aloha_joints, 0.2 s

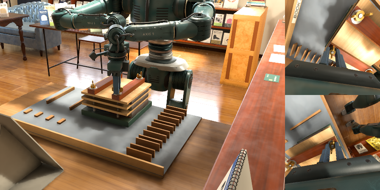R joints 77 26 -85 118 79 -94 15, 347 -50 160, 0 0 -100, -97 25 0, 18. L joints 85 17 -91 74 86 -86 -13, 530 59 160, 0 0 -100, -94 -34 0, 19. Torso joints 486. Base. Camera 1404 589 603, -82 -40 -42, -44 90 2
[1.490, 0.299, -1.585, 1.298, 1.507, -1.508, -0.221, 0.17, 1.346, 0.461, -1.489, 2.054, 1.386, -1.648, 0.259, 0.16, 0.486, 0.000, 0.000, 0.000]

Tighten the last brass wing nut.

[1.487, 0.300, -1.580, 1.299, 1.504, -1.510, -0.732, 0.12, 1.317, 0.461, -1.458, 2.052, 1.371, -1.674, 0.760, 0.11, 0.486, 0.000, 0.000, 0.000]
